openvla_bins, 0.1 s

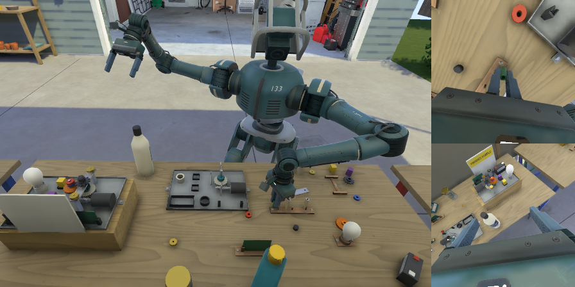R -364 -276 892, -31 94 -11, -91 -26 31, 110. L 224 216 876, -2 79 61, -36 -58 73, 13. Base. Camera 743, 2 -79 -61

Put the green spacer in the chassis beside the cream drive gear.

128 128 128 128 128 128 255 126 120 124 128 128 128 21 128 128 128
